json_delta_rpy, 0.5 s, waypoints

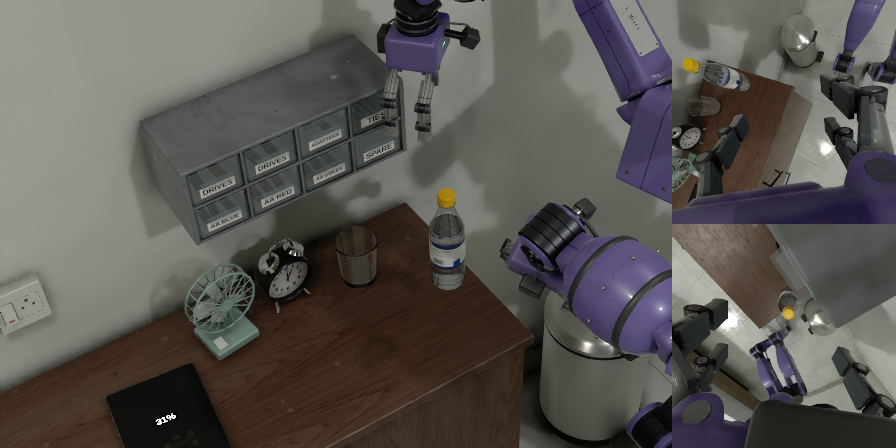R 435 -432 408, 0 0 -100, -76 -65 0, 128. L 421 -127 288, -31 -43 -85, -51 83 -23, 94. Camera 1178 763 1540, -31 -65 -70, -86 50 -8

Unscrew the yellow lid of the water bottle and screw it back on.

{"right": {"position": {"x": -26.9, "y": 33.9, "z": -80.2}, "rotation": {"roll": 0.2, "pitch": 0.1, "yaw": -41.9}}, "left": {"position": {"x": 2.9, "y": -111.9, "z": -91.1}, "rotation": {"roll": -14.9, "pitch": 24.9, "yaw": 21.2}}}
